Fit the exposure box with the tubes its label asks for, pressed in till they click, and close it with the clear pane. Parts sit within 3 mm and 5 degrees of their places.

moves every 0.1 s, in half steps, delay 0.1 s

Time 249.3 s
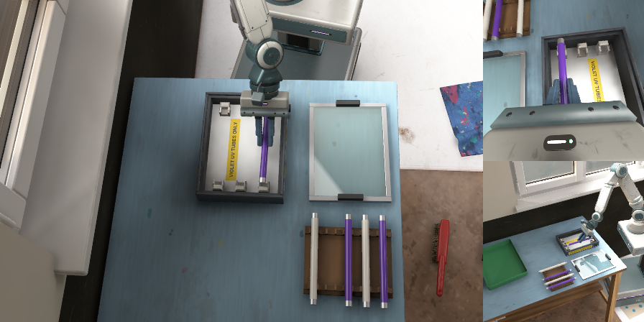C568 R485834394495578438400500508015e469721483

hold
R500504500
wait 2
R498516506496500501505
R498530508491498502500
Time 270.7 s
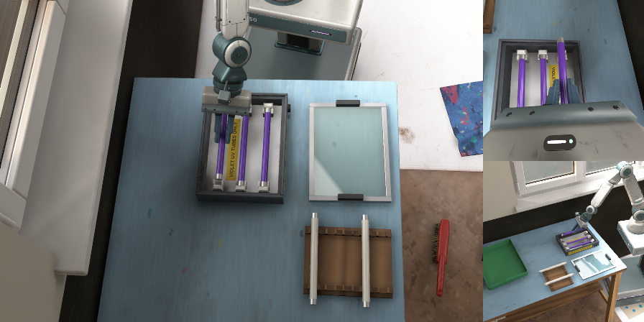C568 R458830396481579441402481507015e478717485

R494528505
R499516502
hold
hold
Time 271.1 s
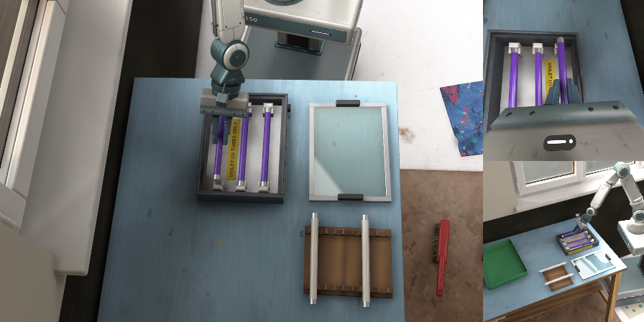C568 R457834397481579441402482507015e474718484

R498502501
hold
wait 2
R498516501499500502505
R498528501498500501500
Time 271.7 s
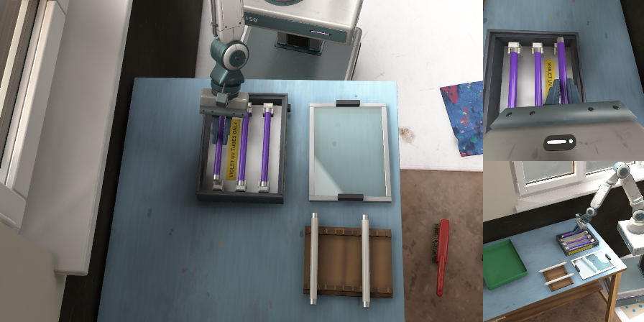C568 R457834397481579441402481507015e473719483

R498536499
R498534499
R500530500
R499524502
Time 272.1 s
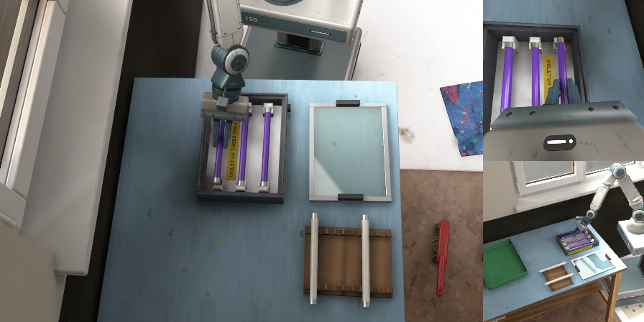C568 R457841397481578441402481507015e466723480

R500520500
R498520501500500500500
R498516499
R498516501e502502494
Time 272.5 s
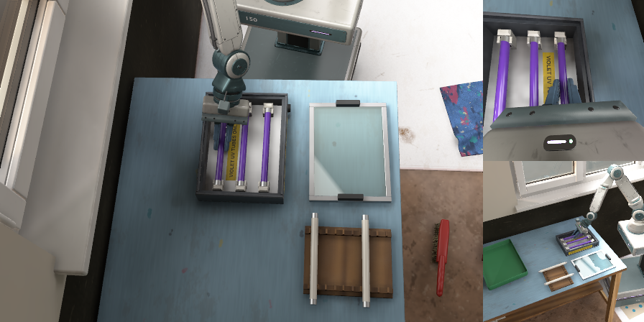C568 R457844397481578440402481507015e464725479

hold
R498518501
hold
hold
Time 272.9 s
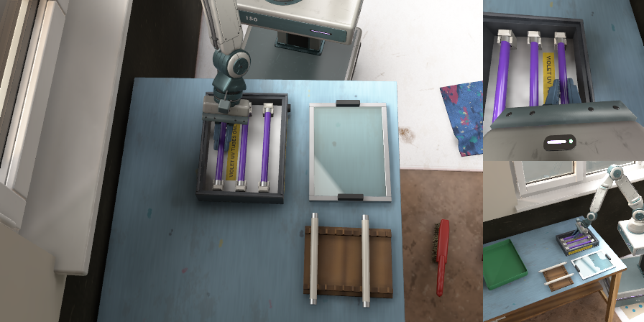C568 R457844397481577439402481507015e464725478

R498508501502500499490
R498500501
R498498501
hold
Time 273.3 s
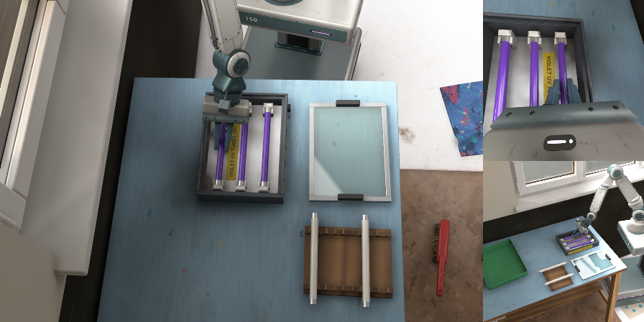C568 R457844397481578440402481507015e464725479

hold
R498500501
R498502501502500501511
hold
R498504499
hold
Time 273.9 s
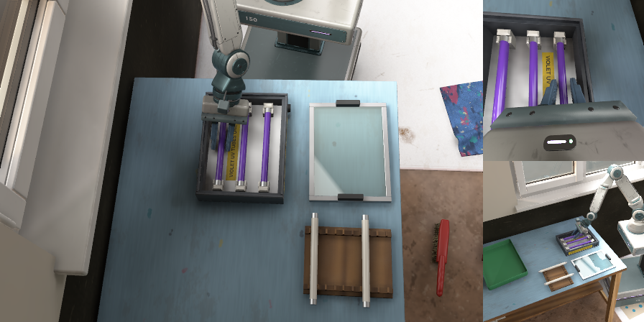C568 R456844397481578440402481507026e465724479

hold
hold
R504480501
R510458501500496500500
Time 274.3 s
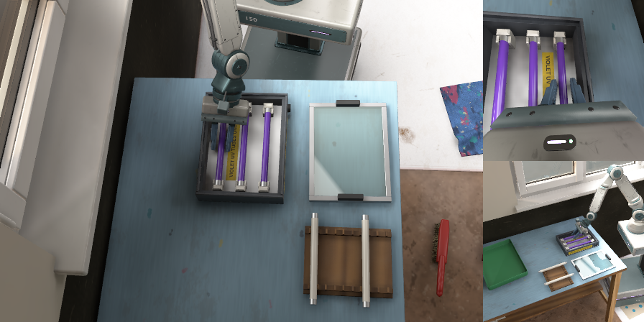C568 R457844397481578440402481506026e466723479

R522444502498486499500
R532448505499476498500
R545456511499468496500
R558466515499464496500
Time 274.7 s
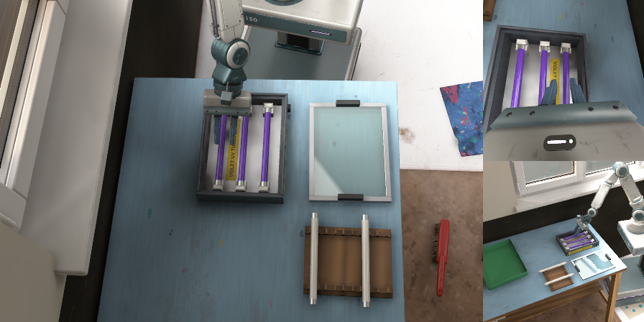C568 R462832398489578438402482495026e469718489

R564476517499464496500
R568484518499464496500
R571490521502462494500
R571492521502462494503
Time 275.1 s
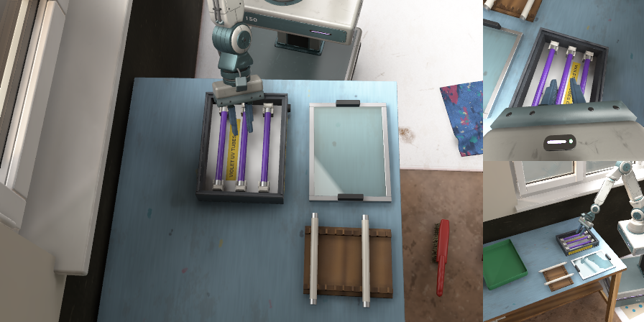C568 R476827401508578437406485469026e464717497

R573496521502464494500
R572500523499464496500
R572502523501462496500
R570502525502462494500
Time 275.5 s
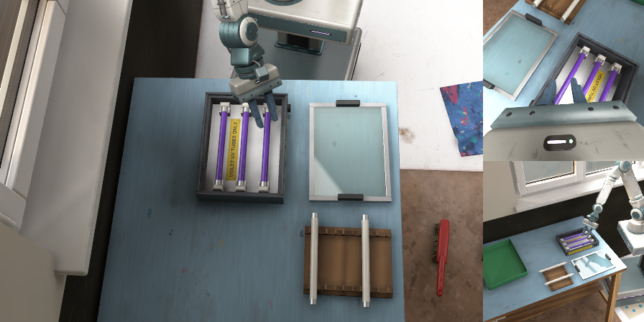C568 R491826406527577443417488445029e457720500

R570502525502462494500
R570502525504464495500
R570504525503464497500
R572504525503464497500
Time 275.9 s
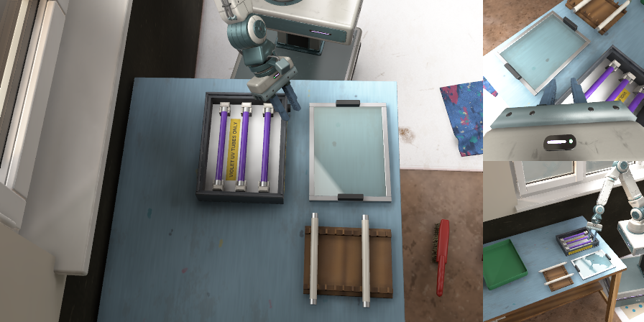C568 R506826411543577454435492425029e452723497

R569504527503464497500
R569504527503462497500e485520473
R569506527503462497500
R567508528505464497500
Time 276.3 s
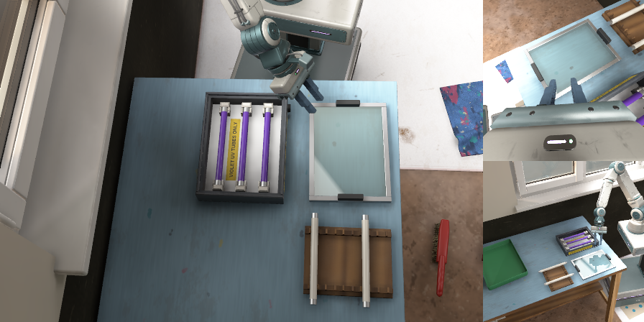C568 R521826416556577469457495410029e449728491

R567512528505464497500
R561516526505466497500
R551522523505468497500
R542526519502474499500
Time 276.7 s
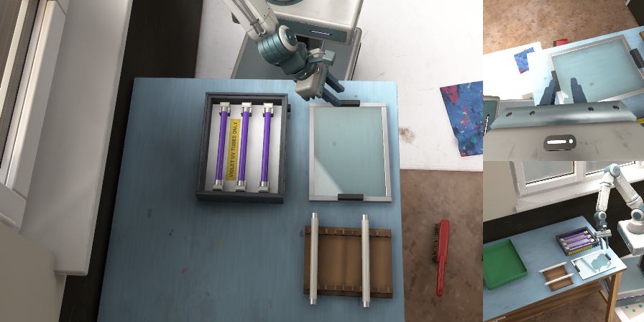C568 R534829422563577487481499402029e450732480

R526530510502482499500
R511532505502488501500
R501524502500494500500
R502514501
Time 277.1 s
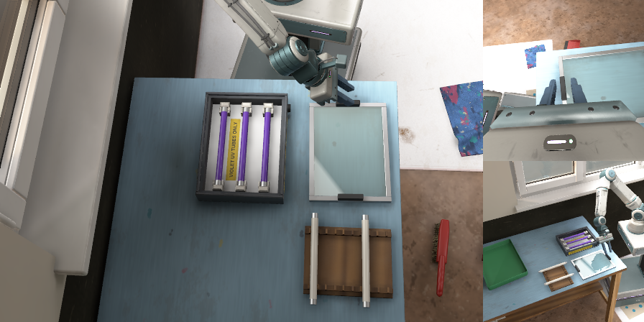C568 R539835424564577496494500400029e450737473

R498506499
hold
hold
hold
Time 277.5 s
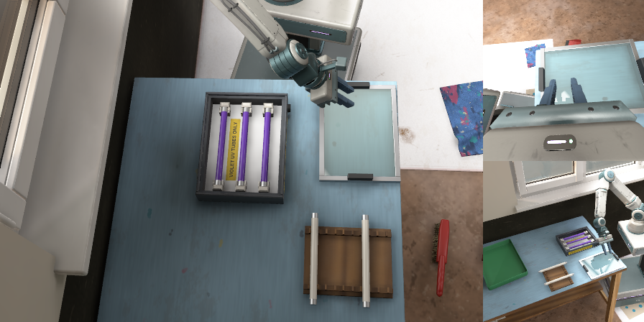C568 R539835424564576496494500400029e450737473

R504488507
R510474517501500502500
R519476535501500504500e516468530
R528488546e519470526
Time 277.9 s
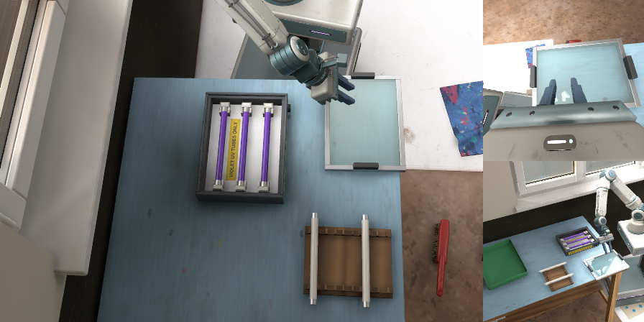C568 R540832426563577496494500400029e452733477

R528502548499500502500e522474519
R524512545499500502500e520480510
R516522530501500502500e513492498
R507526512
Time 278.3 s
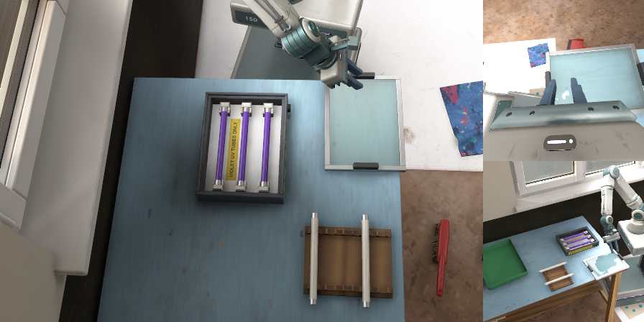C568 R546832436562578496494500400029e456730478

R501520502
R500512500
hold
R501504498
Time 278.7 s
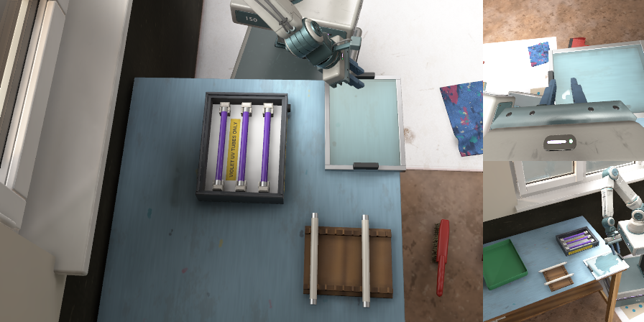C568 R546835437562579496494500400029e456731475

hold
hold
hold
R504504507
R508506517
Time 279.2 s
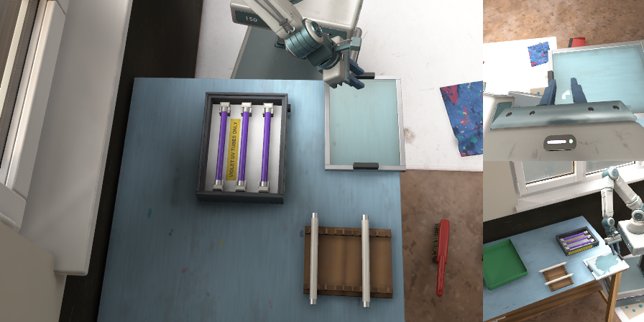C568 R546836437562579496494500400029e456731475

R511508526498500499500
R513512533498498499500
R512514529
R508518521
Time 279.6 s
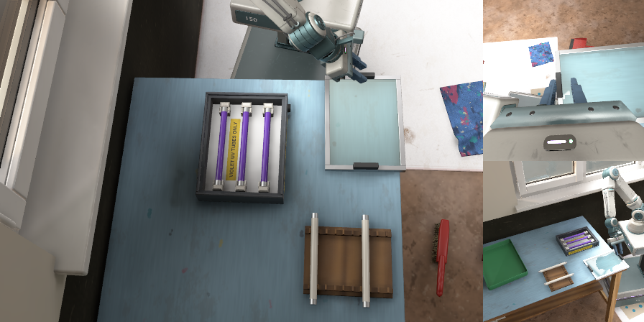C568 R549837443562579496495499400029e458731475

R505524512
R503530505
R501528498
R500520500
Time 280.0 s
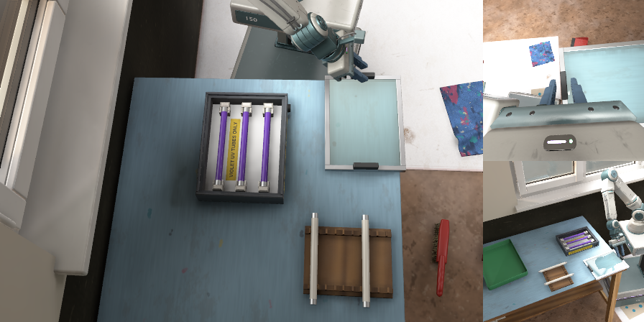C568 R550842444562578496495500400029e458733471

R500512500
R500508500
hold
hold
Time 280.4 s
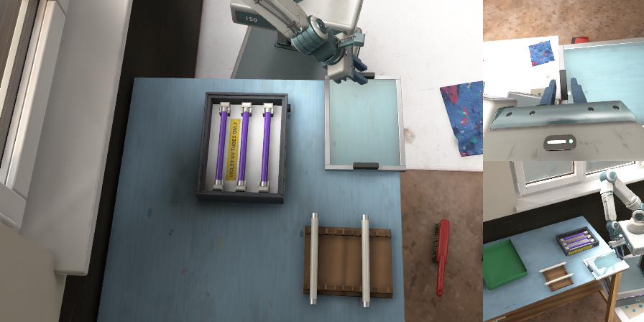C568 R550844444562578496495500400029e458734469

R500502500499500502471
hold
hold
hold
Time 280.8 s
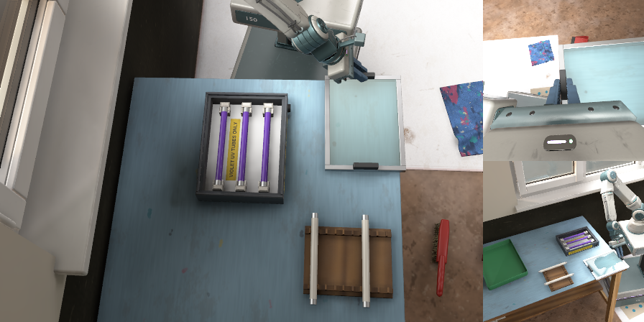C568 R550844444561579496495499400013e459733470

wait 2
R500480500
R500456500500502500500
R499444496496514499500
R498444493496526499500
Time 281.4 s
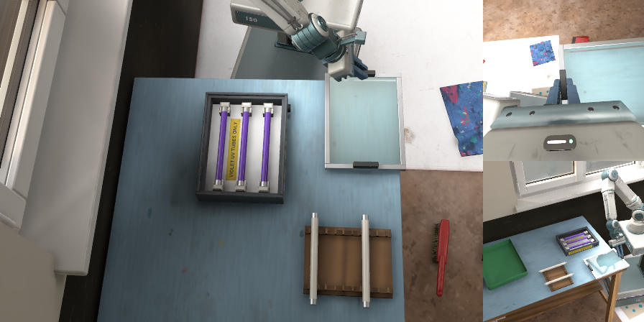C568 R550838444561579496493501400013e460728477

R495454488496532499500
R494464484496534499500
R492472479496536499500
R488472476498538499500
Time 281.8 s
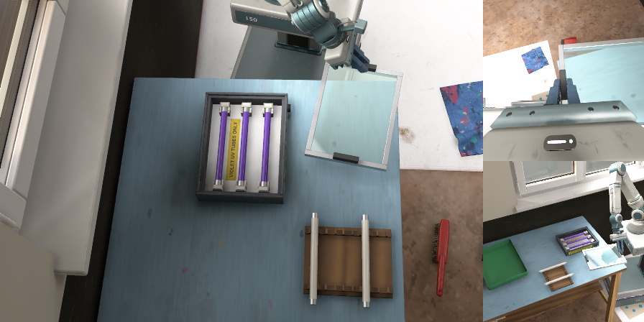C568 R548828441558579481469500405013e464720490

R486476471498538501500
R484480468498536501500
R485484466496536501500
R482486468496536501500
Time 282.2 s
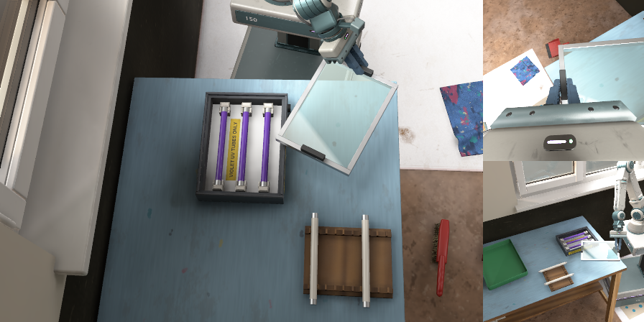C568 R545823436550579466443500418013e473714499

R481488465496538501500
R480490463498538501500
R478492462498536501500
R478494462498536501500
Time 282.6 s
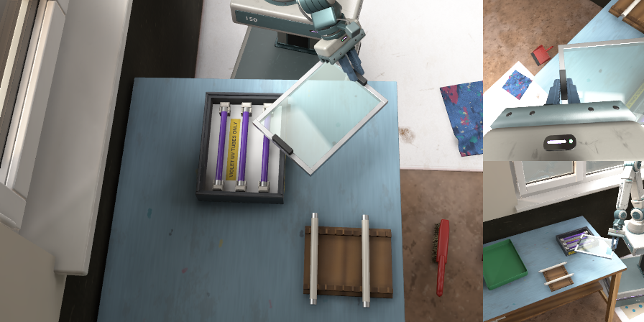C568 R541820428539579453422500437013e484710504

R480496463497534503500
R481498465497532503500
R486498471497526503500
R488498476497520503500
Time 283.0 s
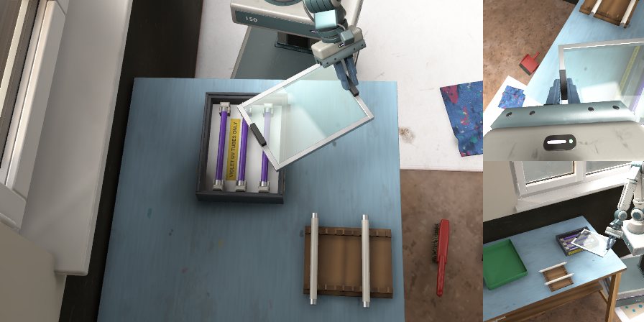C568 R536819422525579444409500458013e496708507

R491498481497516503500
R492498483498514501500
R487498486498514501500
R483498480497520503500
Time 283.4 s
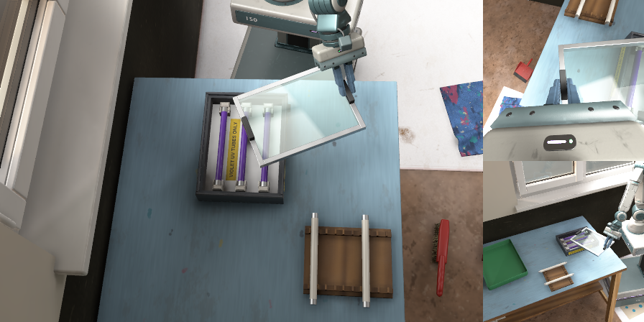C568 R535819417519579441405500469013e500708506

R477498472498530506500e513502491
R474504467499536504500e507504477
R475506465499538502500
R473504465499538502500
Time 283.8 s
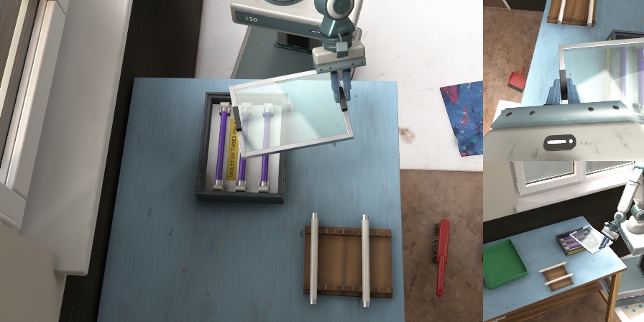C568 R530818411504579438400499492013e501709500

R473502465499536504500
R473502465499536504500
R471502462499538502500
R471502462499538502500
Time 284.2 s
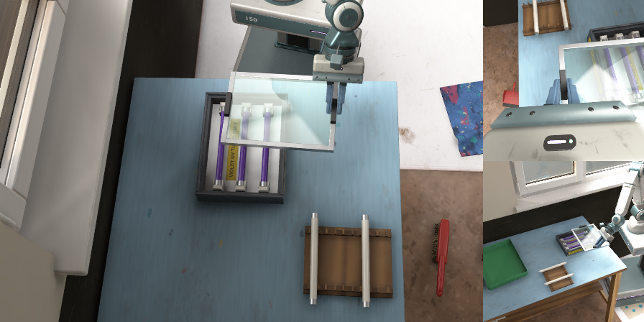C568 R524818404486579440402498520013e500711491

R471502462499536502500
R471500464499536502500
R469500464501538502500
R467500463501538502500
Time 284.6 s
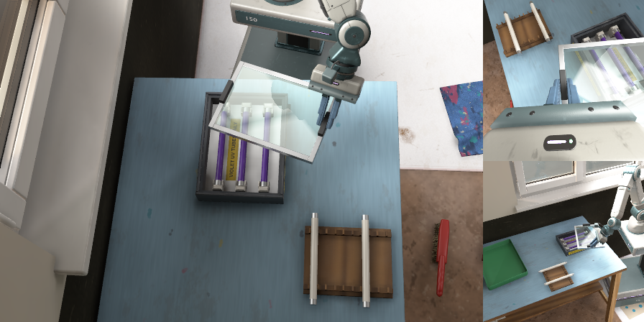C568 R518818396470579446412498547013e499715481

R465502463501536502500
R465500465499536502500
R463500464499536502500
R463500464501536502500
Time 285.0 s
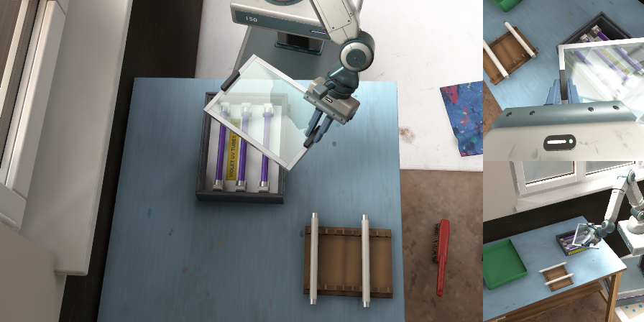C568 R510818388456579456428498569013e498720472

R459502463501536502500
R456502464501538502500
R454500466501538502500
R451500467501536502500
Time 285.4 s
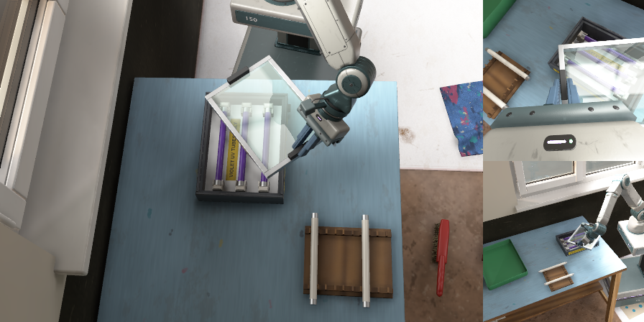C568 R501818380445579471450498587013e498727462

R447500468501536502500
R440500470502536501500
R433500474502536501500
R424502476502536501500
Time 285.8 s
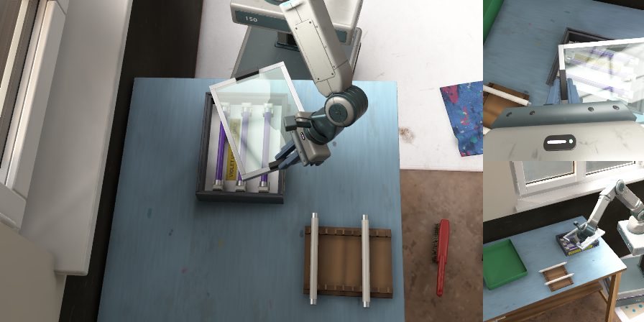C568 R490818374440579487476498597013e496734454

R418506474502536501500
R420516474502532501500
R426524476501526502500
R448532485504516501500
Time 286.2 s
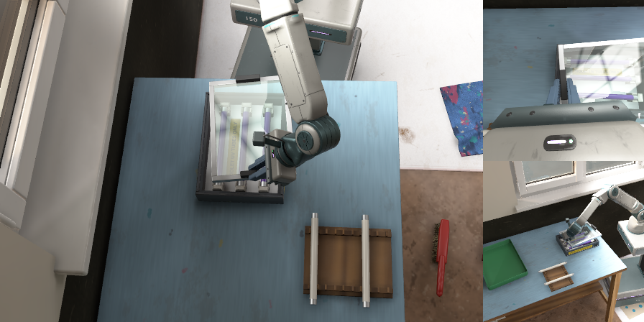C568 R473820369438579502501498600013e491743446

R473536492504508501500
R492530500
R500516500
R501506502
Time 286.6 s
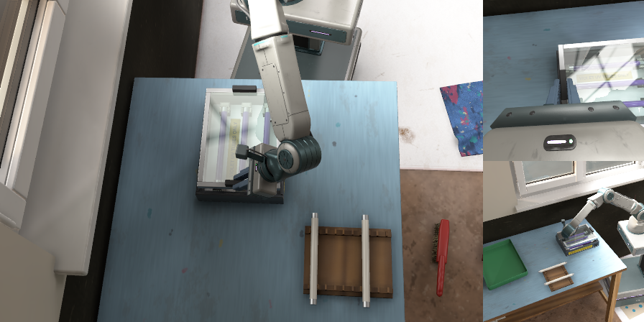C568 R468827367438578506507498600013e490747443

hold
R501500502504500499500
hold
hold
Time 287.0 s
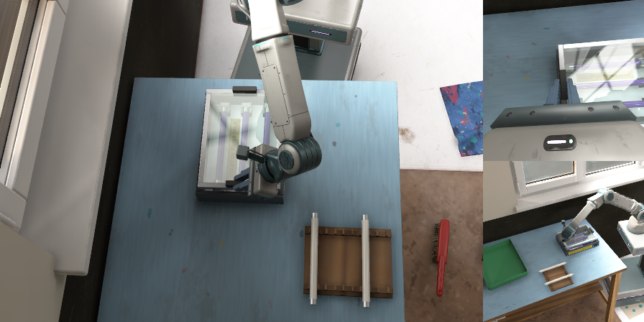C568 R468827367438578506507497600013e490748443

hold
hold
R500500500504502499500
R498504499
R496510499
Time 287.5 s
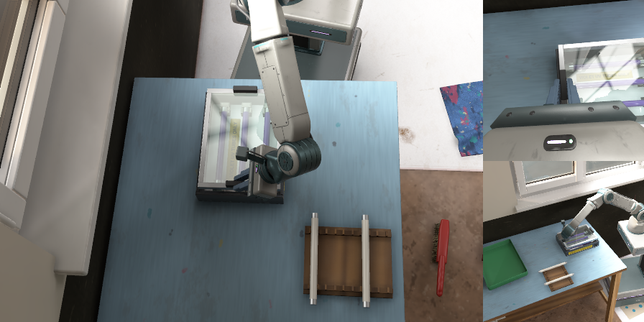C568 R468828367439579507507497600013e490749443

R498516501504500501500
R499520502
R500520500
R500516500
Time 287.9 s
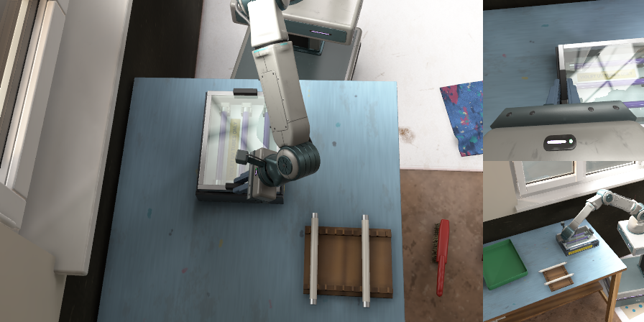C568 R467831366438578508507496600013e490750441

R499512502
R501508502
R499506502
R499504502
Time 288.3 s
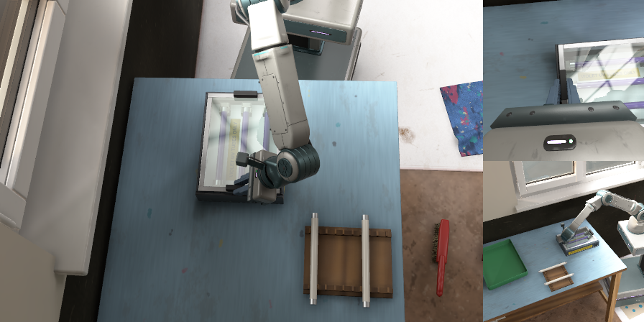C568 R467833366438578508508496600013e490751441

R501504502
hold
hold
R500500500
hold
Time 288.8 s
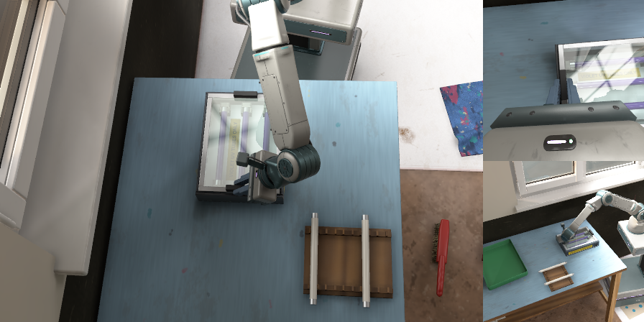C568 R467833366438578508507496600013e490751441

R500500500502500501500
R499500502502500501500
R499502502500500500517
hold
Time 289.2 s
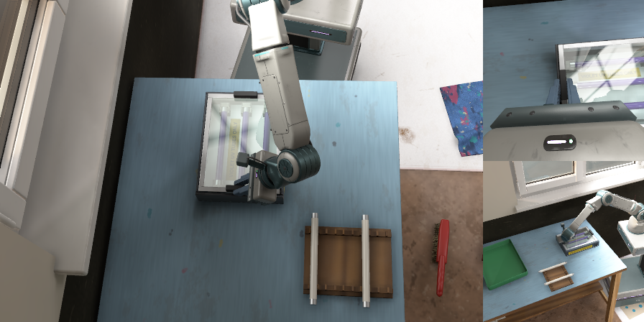C568 R467833366438578507507497600021e490751441

hold
hold
R500502500
R500490500501500498500
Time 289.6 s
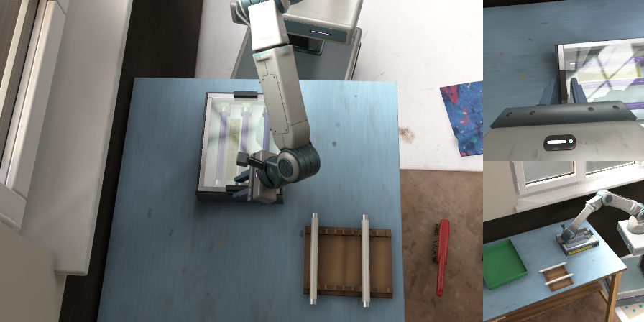C568 R467833366438578507507497600030e490751441

R502472501
R501452504
R500438508
R503432520
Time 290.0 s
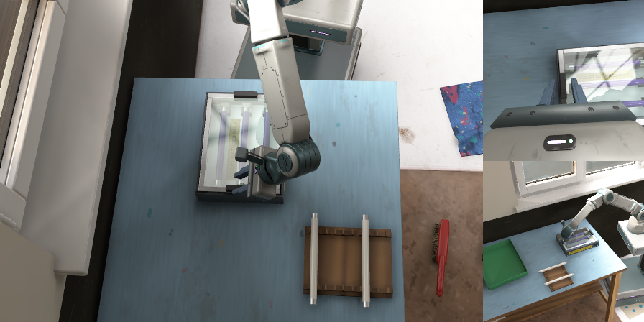C568 R467824367439579508507496600030e490747444

R506430535
R509440546
R508456550
R507474546
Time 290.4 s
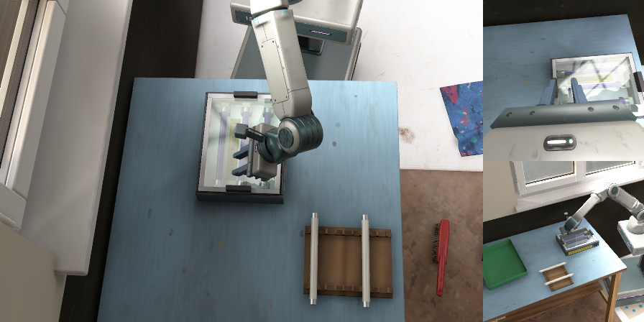C568 R469811376439579507507497600030e490736453

R507484540
R505492526
hold
hold
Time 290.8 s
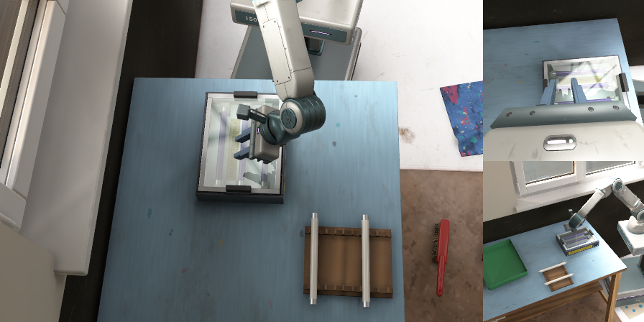C568 R470809381439579507508497600030e490731458

hold
hold
hold
hold
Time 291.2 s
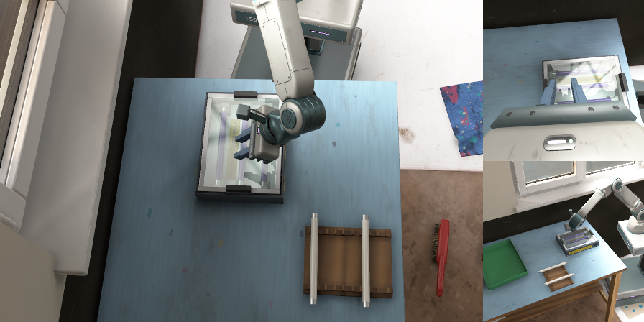C568 R470809381439579508508496600030e490731457

hold
hold
hold
hold
